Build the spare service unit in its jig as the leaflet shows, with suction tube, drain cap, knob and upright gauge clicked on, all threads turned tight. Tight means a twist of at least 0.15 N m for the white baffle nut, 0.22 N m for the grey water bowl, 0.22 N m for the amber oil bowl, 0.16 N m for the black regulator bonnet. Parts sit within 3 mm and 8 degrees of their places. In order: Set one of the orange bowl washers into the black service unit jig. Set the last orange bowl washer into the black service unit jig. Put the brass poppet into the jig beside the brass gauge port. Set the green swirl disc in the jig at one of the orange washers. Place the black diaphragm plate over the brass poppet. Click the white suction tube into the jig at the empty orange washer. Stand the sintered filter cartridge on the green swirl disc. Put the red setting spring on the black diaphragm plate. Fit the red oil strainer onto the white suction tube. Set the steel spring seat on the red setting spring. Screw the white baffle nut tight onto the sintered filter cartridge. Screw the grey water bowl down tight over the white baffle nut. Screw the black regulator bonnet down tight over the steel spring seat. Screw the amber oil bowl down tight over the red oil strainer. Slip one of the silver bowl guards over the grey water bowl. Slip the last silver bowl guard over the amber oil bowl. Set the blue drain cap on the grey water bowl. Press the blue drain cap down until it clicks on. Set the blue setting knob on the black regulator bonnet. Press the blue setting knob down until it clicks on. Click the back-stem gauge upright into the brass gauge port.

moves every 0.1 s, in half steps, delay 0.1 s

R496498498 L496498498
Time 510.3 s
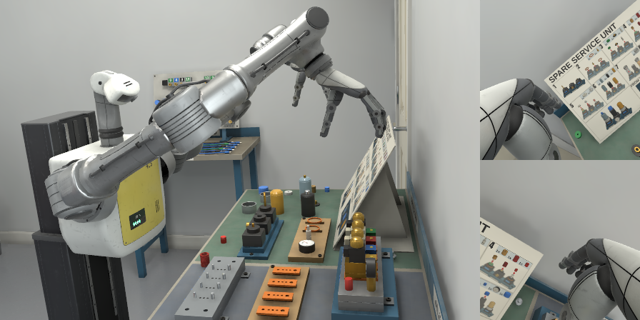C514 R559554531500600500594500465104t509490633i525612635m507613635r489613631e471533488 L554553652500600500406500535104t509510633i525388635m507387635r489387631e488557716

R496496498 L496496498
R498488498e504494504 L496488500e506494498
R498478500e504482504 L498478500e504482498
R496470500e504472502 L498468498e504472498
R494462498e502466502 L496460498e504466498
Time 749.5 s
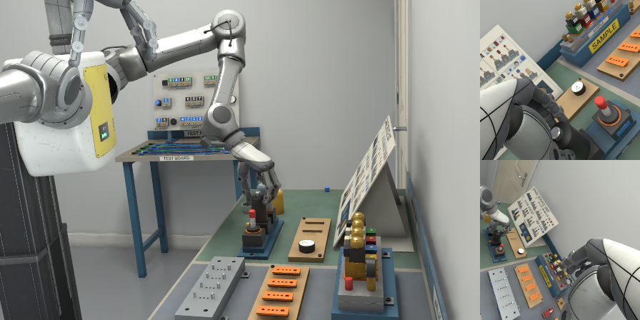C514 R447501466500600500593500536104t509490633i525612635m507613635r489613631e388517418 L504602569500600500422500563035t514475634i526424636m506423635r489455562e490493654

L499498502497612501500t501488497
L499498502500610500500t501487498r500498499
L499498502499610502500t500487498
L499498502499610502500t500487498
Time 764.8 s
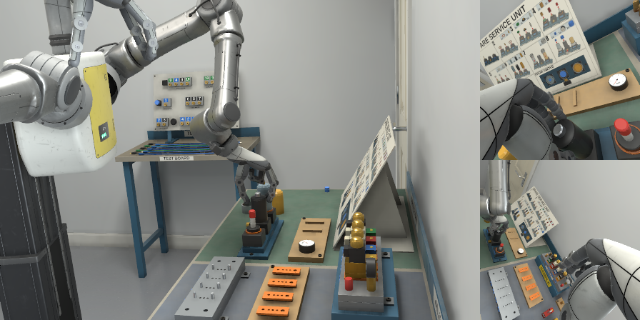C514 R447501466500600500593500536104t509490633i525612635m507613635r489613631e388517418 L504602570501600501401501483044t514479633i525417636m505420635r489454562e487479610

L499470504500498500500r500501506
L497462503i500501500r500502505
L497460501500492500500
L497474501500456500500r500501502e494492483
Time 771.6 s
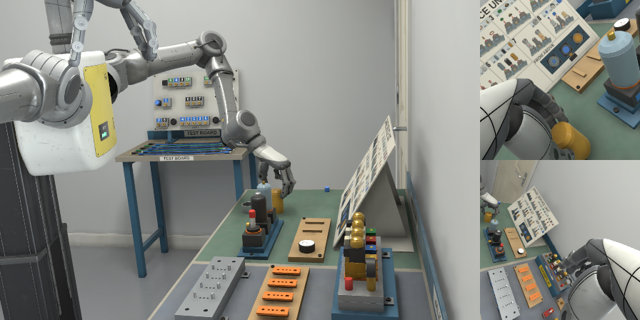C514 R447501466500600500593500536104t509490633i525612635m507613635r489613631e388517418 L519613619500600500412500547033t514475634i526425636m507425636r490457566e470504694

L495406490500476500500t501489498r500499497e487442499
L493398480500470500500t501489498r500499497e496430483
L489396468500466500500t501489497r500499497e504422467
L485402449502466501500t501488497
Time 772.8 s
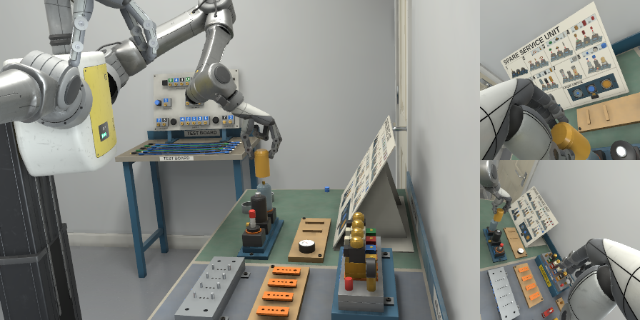C514 R447501466500600500593500536104t509490633i525612635m507613635r489613631e388517418 L507576577500600500402500479033t514475634i526426636m507426635r489453560e486476643

L467518397500466500500t501488497e517520355
L468524404500468500500t501488497e509530366
L474532417500472500500t501489498e503538386
L483534444500480500500t501489498
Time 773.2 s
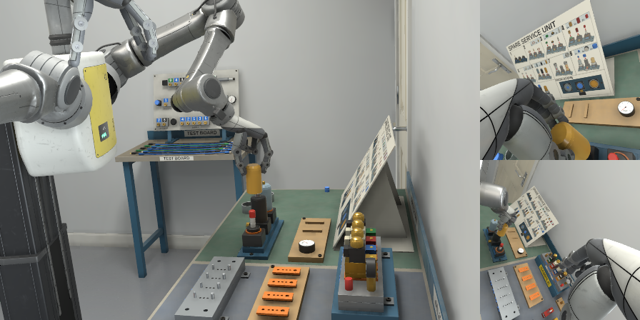C514 R447501466500600500593500536104t509490633i525612635m507613635r489613631e388517418 L501581556500600500411500455033t514475634i526426636m507426635r489453560e489482615

L490532470498488499500t501489498
L495518492t501488498
Lt501488498
Lt501488498
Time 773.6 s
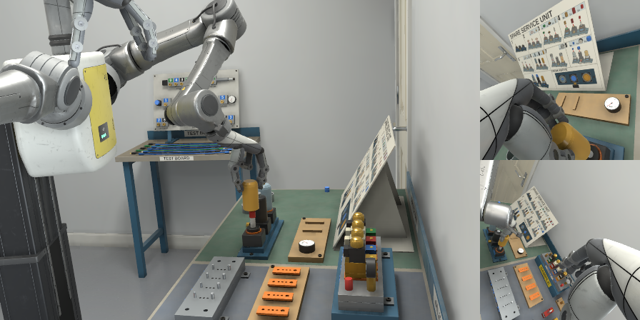C514 R447501466500600500593500536104t509490633i525612635m507613635r489613631e388517418 L500587550500600500414500448033t514475634i525426636m507426635r489453560e489486609

L497498501500500500500t501488498
Lt501488498
Lt501488498
L497500503499500497500t501488497
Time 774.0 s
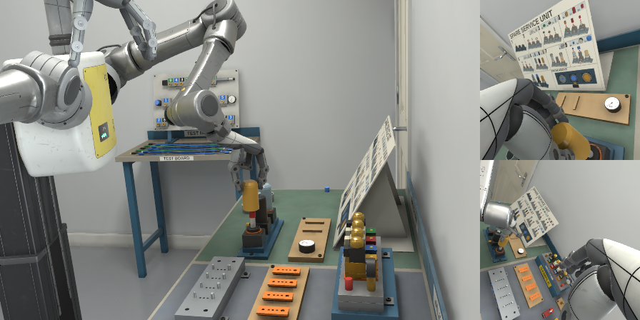C514 R447501466500600500593500536104t509490633i525612635m507613635r489613631e388517418 L499587550500600500414500448033t514475634i526426636m507426635r489453560e489486609

L498500506498500495500t501488497
L499502504t501489497
L499504502t500489498
L497506501t500489498
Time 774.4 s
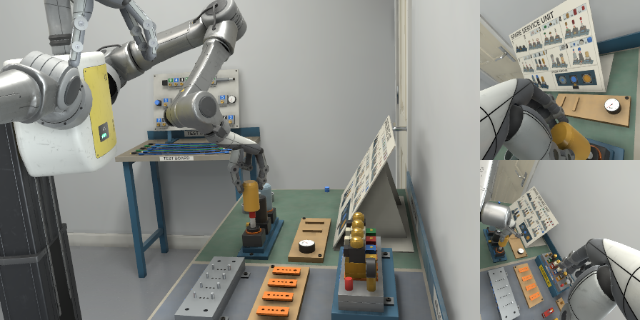C514 R447501466500600500593500536104t509490633i525612635m507613635r489613631e388517418 L500587550502600499414501448033t514475634i526426636m507426635r489453560e489487608

L497510503t500489498
L497518503t501488498
L499526502t501488498
L499530502t500488498
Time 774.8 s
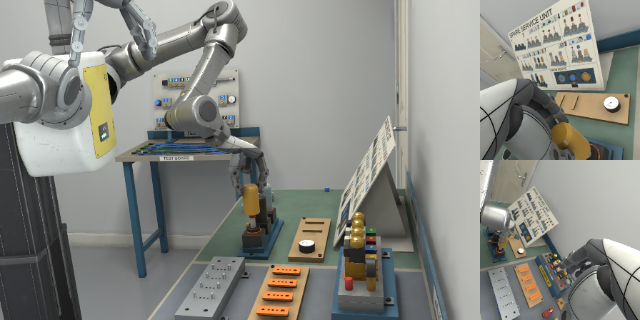C514 R447501466500600500593500536104t509490633i525612635m507613635r489613631e388517418 L499591550502600499414501448033t514475634i525426636m507426635r489453560e490490608

L497530503t500488498e511542500
L497530503t500488498e515556510
L497530503t500488497e515562512
L497522501498500499500t500488497e511552515
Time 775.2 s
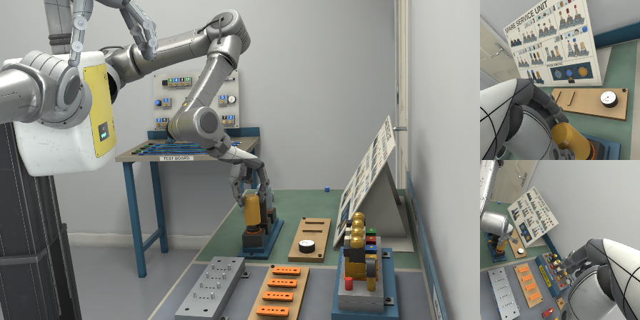C514 R447501466500600500593500536104t509490633i525612635m507613635r489613631e388517418 L500598550502600499414501448033t514475634i525426636m507426635r489453560e493500609

L497510501t500488497e508536514
Lt500489498
L497500501t500489498
Lt500489498
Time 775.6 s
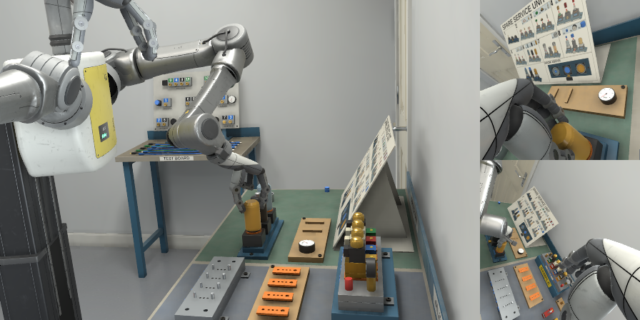C514 R447501466500600500593500536104t509490633i525612635m507613635r489613631e388517418 L500600550502600499414501448033t514475634i525426636m507426635r489453560e494505611

Lt500489498
L497500501500506500500t500489498
L497500501500532500500t500489498
L497500501500564500500t500489498
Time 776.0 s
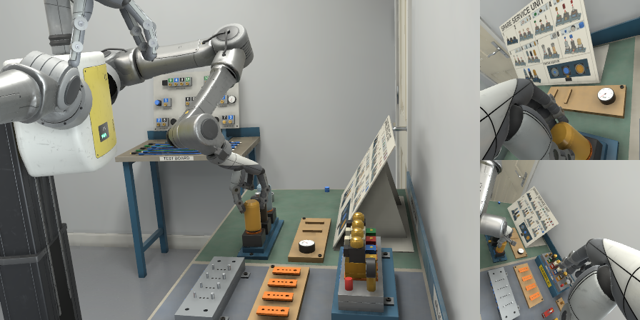C514 R447501466500600500593500536104t509490633i525612635m507613635r489613631e388517418 L500600550502600499410501456033t514475634i525426636m507426635r489453560e494504613

L499500502500590500500t500489498e505478564
L499500502498606499500t500489498e503474581
L497500501498612499500t500489498
L497500501497616501500t500488498e496484599
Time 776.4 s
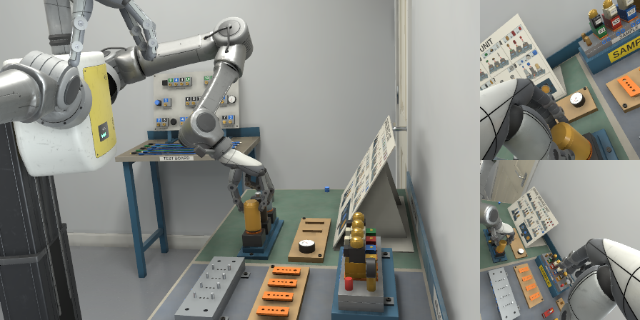C514 R447501466500600500593500536104t509490633i525612635m507613635r489613631e388517418 L500600550501600498404502526033t514475634i525426636m507426635r489453560e495499628

L497500501499616502500t500488498
L497500501500616500500t500488498m500505499
L497500501497614501500t500488498
L497500501497614501500t500488498m500504499
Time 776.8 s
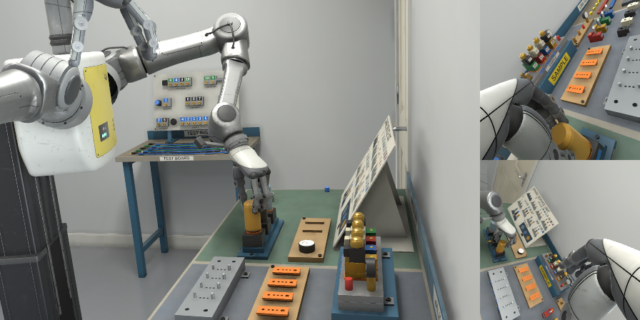C514 R447501466500600500593500536104t509490633i525612635m507613635r489613631e388517418 L500600550499600499455501589033t514476634i525427636m507427635r489453560e493496642

L497500501497614501500t500488498
L497500501499616502500t500488498i500505499e505498459
L497500501499614502500t500488498
L499500502499614502500t500487498i500504499
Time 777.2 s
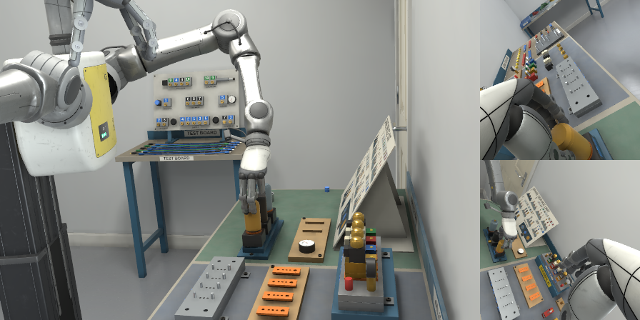C514 R447501466500600500593500536104t509490633i525612635m507613635r489613631e388517418 L499600550498600500536501593033t514476634i526427636m507427635r489453560e493495636

L499500502499614502500t500487498
L497500501502616501500t500488498e501528391
L497500501502616501500t500488498
L496500500500614500500t500488497e495550406
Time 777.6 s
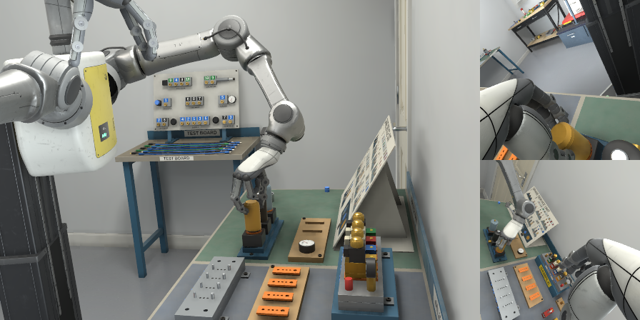C514 R447501466500600500593500536104t509490633i525612635m507613635r489613631e388517418 L499600550498600501593501536033t514475634i526426636m507426635r489453560e494500616

L497500501500614500500t500488497e493556414
L497500501503614499500t500488498e487548418
L497500501503614499500t500488498
L497500501503614499500t500489498i499506498
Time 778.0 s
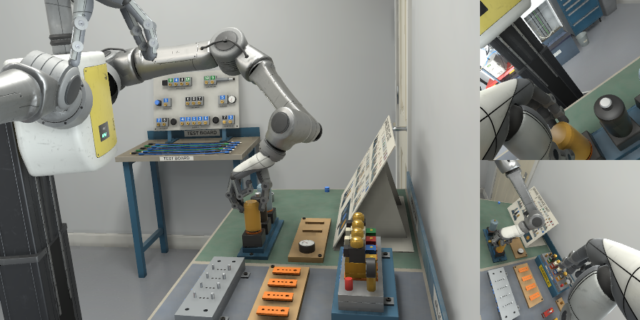C514 R447501466500600500593500536104t509490633i525612635m507613635r489613631e388517418 L499600550500600501590501456033t514475634i526426636m507426635r489453560e492507601

L497500501503614499500t500489497
L497500501503614499500t500489498
L497500503501614498500t500489498
L497498503501616498500t500489498e480460469
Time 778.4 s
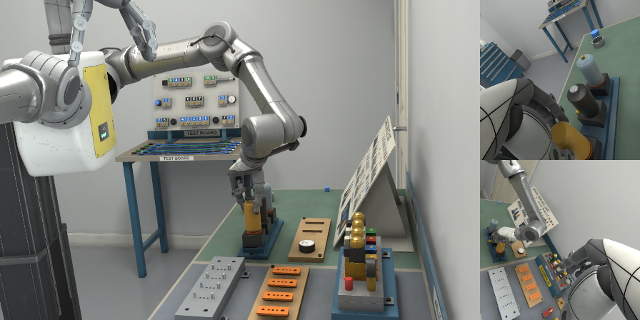C514 R447501466500600500593500536104t509490633i525612635m507613635r489613631e388517418 L499600550502600501528500404033t514475634i526426635m507426635r489453560e486500589

L497498501503616499500t500489498
L497500501503614499500t500489498
L497500503500614500500t500489498e497464514
L499498502500614500500t500489498
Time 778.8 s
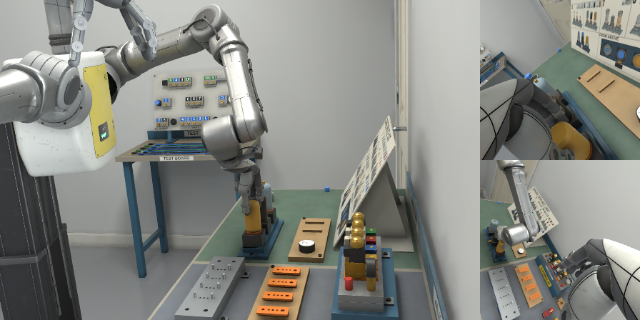C514 R447501466500600500593500536104t509490633i525612635m507613635r489613631e388517418 L499600550502600500447501415033t514475634i526426635m507426635r489453560e484491589

L499498502500614500500t500489498
L497498501501610498500t500489498
L497498501499598497500t500489498
L497500501498580499500t500489498e511482545
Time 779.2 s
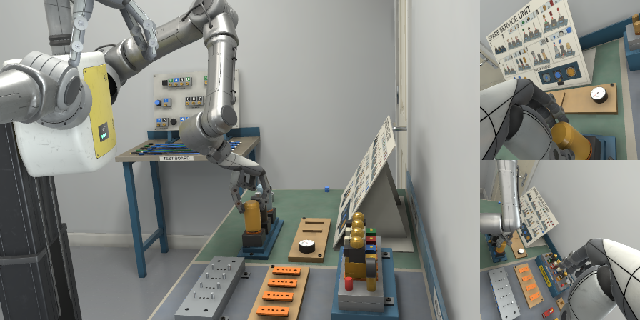C514 R447501466500600500593500536104t509490633i525612635m507613635r489613631e388517418 L500600550502600498402501478033t514475634i526426635m507426635r489453560e483481595

L497500501500548500500t500489498
Lt500489498
L497498501t500489498
Lt500489498
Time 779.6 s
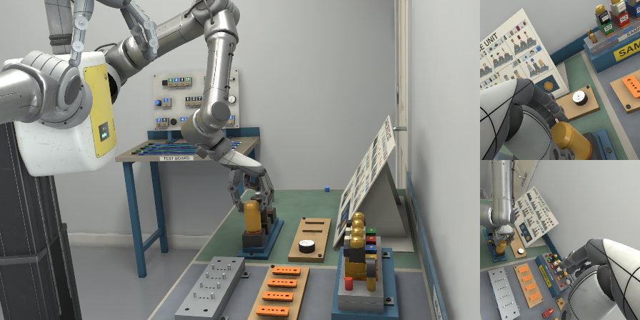C514 R447501466500600500593500536104t509490633i525612635m507613635r489613631e388517418 L500600550501600498400501500033t514475634i526426635m507426636r489453560e485480599

Lt500492499i499505499m500504499
Lt500497500i500502500m500502500
Lt500501500i500499500m500499500
hold
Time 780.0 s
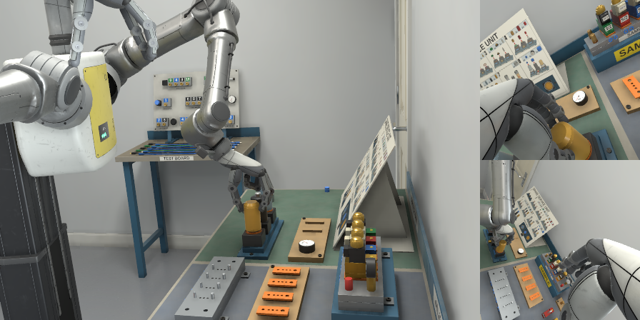C514 R447501466500600500593500536104t509490633i525612635m507613635r489613631e388517418 L499600550501600498400501499036t514476634i526424635m507424636r489453560e485480599

Lt500501500i500499500m500499500
Lt500501500i500499500m500499500
Lt500503500i500497500m500497500
Lt499503500i500497500m500496500
Li500497500r500501502
Lt500501500r500502505
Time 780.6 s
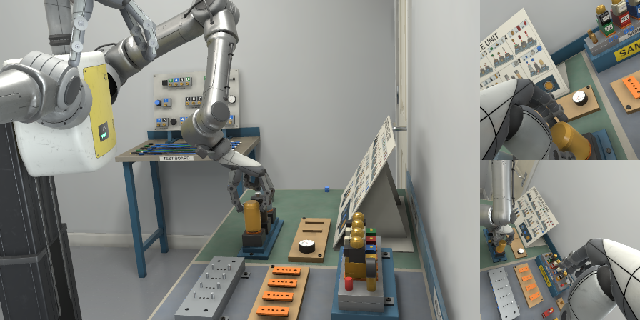C514 R447501466500600500593500536104t509490633i525612635m507613635r489613631e388517418 L499600550501600498400501499043t514479634i526421635m507420636r489454561e485480599

Lr501503507
L499498502502500501500r501502507
L499498502504492501500i499499500r500501505
L499500502504454501500r500500503
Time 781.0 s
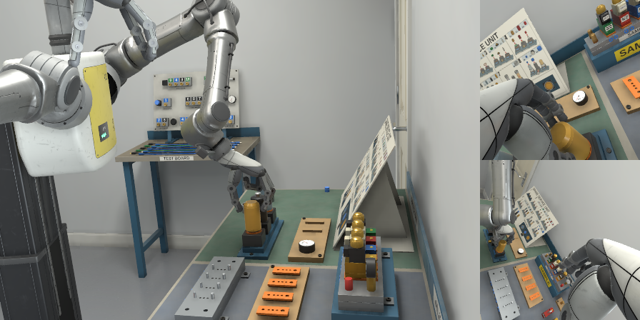C514 R447501466500600500593500536104t509490633i525612635m507613635r489613631e388517418 L500600550501600499400501498043t514479634i526420635m507420636r489457568e484480599

L497500501500414500500r500500502
L496500500500392500500
L496500500500386500500m500500499
L497498501500386500500
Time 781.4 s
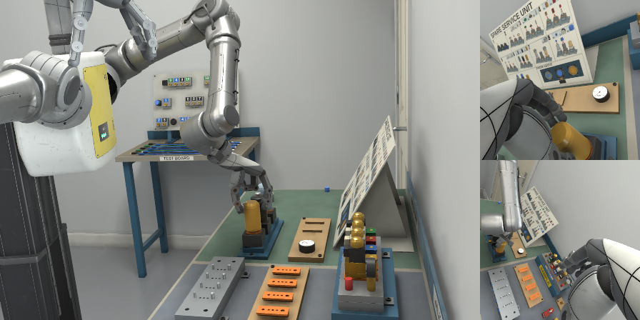C514 R447501466500600500593500536104t509490633i525612635m507613635r489613631e388517418 L500600550501600500420501440044t514479634i525419635m507420636r489457571e485489592

L497498503500386500500
L497500503499388502500
L497500503499388502500
L497500501500388500500
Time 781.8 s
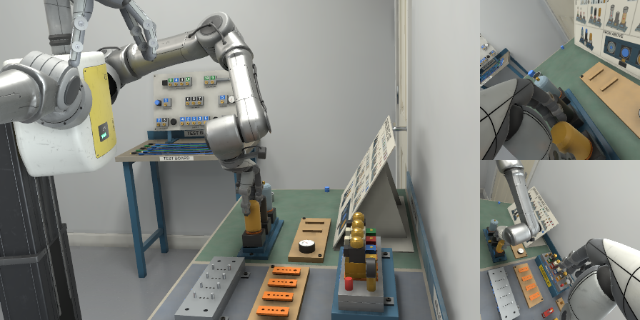C514 R447501466500600500593500536104t509490633i525612635m507613635r489613631e388517418 L499600550500600500490500400044t514479634i525419635m507420635r489457571e488502592

L497500501500388500500
L497500503500388500500
L499500504498388499500e519542550
L499500504498386499500
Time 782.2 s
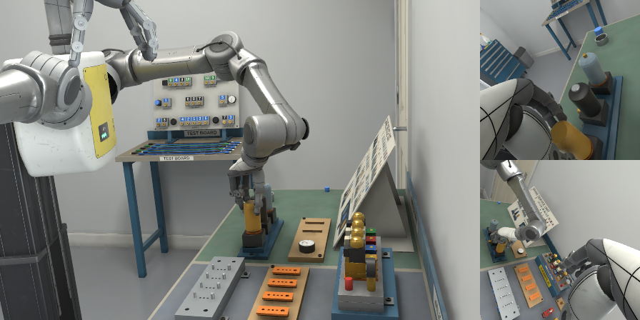C514 R447501466500600500593500536104t509490633i525612635m507613635r489613631e388517418 L499600550500600501567501426044t514479634i525419635m507420635r489457571e492512600

L499498504498388499500
L499498504497388501500
L499498504497388501500e514508602
L497500503498388499500
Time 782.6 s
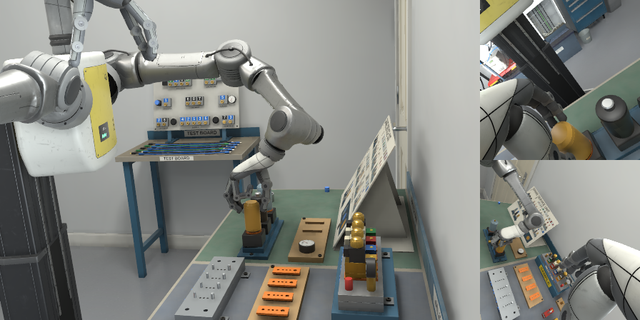C514 R447501466500600500593500536104t509490633i525612635m507613635r489613631e388517418 L499600550500600501600500499044t514479634i525419635m507420635r489457571e496516619

L497498503498388499500
L497498503498386499500
L499498502496386499500
L497498501496388499500
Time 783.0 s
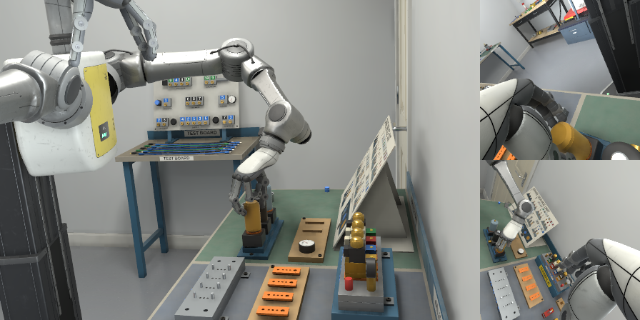C514 R447501466500600500593500536104t509490633i525612635m507613635r489613631e388517418 L499601550500600502568499573044t514479634i525419635m507420635r489457571e495511640

L497496503496388499500
L496496500496388499500
L493496497498388499500
L494494498498386499500e474374379
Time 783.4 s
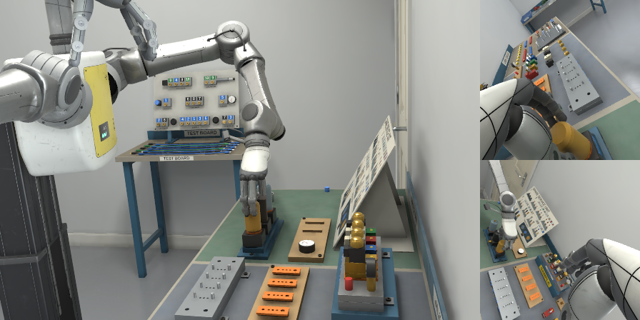C514 R447501466500600500593500536104t509490633i525612635m507613635r489613631e388517418 L499601549499600500492500600044t514479634i525419635m507420635r489457571e492491636

L497494501499386497500t500499500e472412382
L500498506501388496500e482464412
L500500511502388494500e499510442
L499500513504388495500e514550465
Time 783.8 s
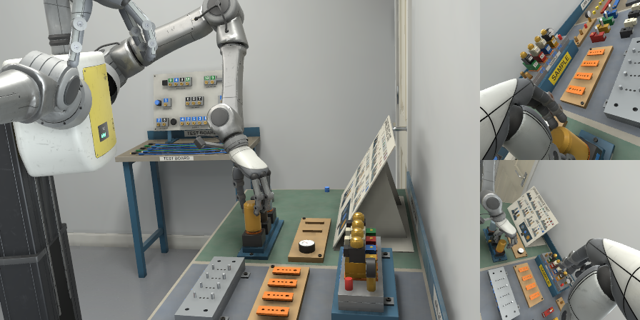C514 R447501465500600500593500536104t509490633i525612635m507613635r489613631e388517418 L500600548498600498421500561045t513481634i525419635m507420635r489457571e489482619

L496500511505390498500t500497499e517566466
L493500508504402500500t500498499
L493498502503420497500t500499500
L492496499503452497500t500501500
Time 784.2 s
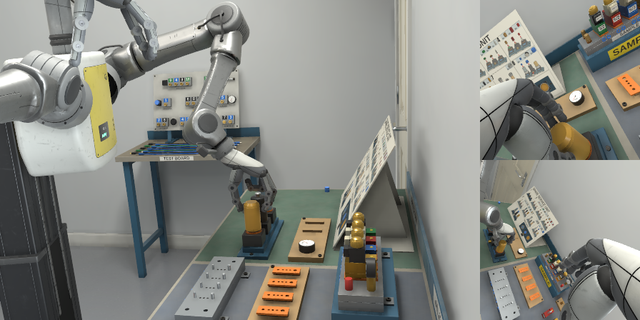C514 R447501466500600500593500536104t509490633i525612635m507613635r489613631e388517418 L500601550499600499401499484043t514478634i525419635m507420635r489457571e491491611

L493496502
hold
hold
hold
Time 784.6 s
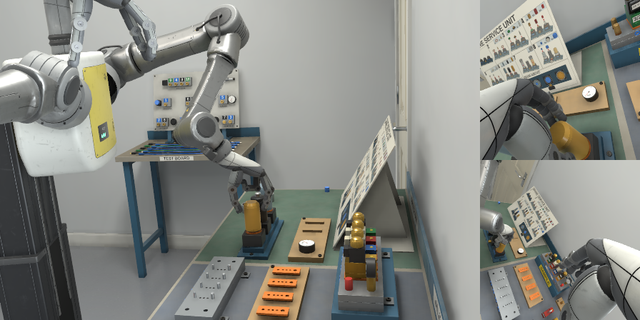C514 R447501466500600500593500536104t509490633i525612635m507613635r489613631e388517418 L499600550500600500403500476044t514479634i525419635m507420635r489457571e491492609

hold
Lt500497500i500503500m500503500
Lt501496500i500505500m500504500
Lm500504500
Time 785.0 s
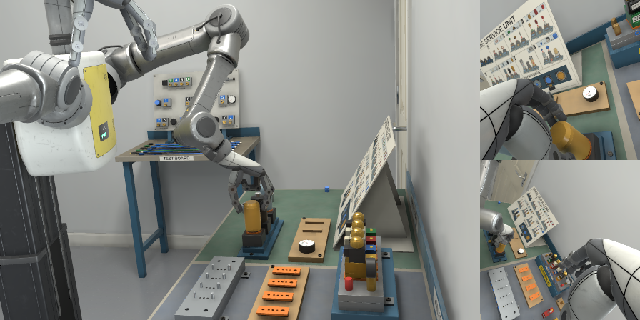C514 R447501466500600500593500536104t509490633i525612635m507613635r489613631e388517418 L499600550500600500403500476041t514478634i525421635m507421635r489457571e491492609

Lt500497500i500505500m500504500
Lt500497500i501500500m500499500
Lt500499500i500501500m500501500
Lt500495499i500503499m500503499r500500499
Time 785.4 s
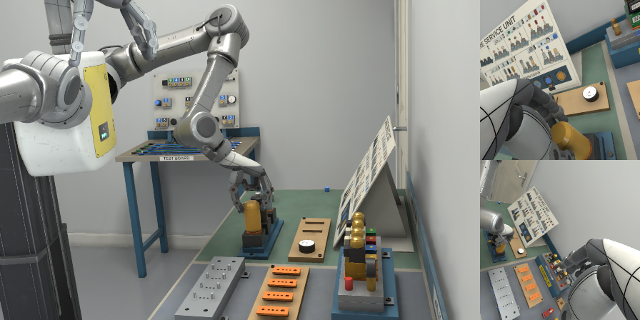C514 R447501466500600500593500536104t509490633i525612635m507613635r489613631e388517418 L499600550500600500403500477036t514475634i526423636m507423635r489457571e491492609

Lt500491498i499506498m500505498r500500497
L499500502500516500500t500490498m500505498
L499498502500548500500t500490498i499506499m500506499r500500497e503490531
L499498502500578500500t500490498m500505499r500500497
L499498502498600499500t500490498r500500497e508492580
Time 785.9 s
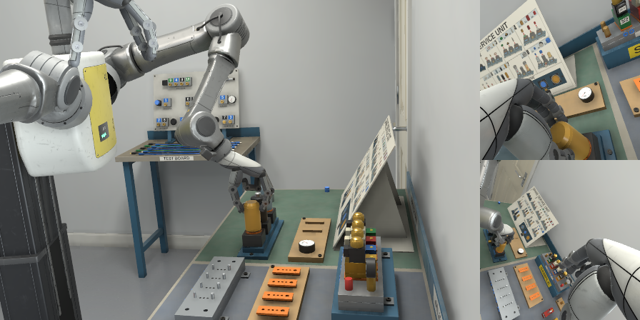C514 R447501466500600500593500536104t509490633i525612635m507613635r489613631e388517418 L499600550500600500400500499034t514475634i525425635m507424635r489457567e492490615

L499498502498610499500t500489498r500500497
L499498504498614499500t501489498r500499497e503504598
L499498502497614501500t501489498r500499497
L499498502499614502500t501489498
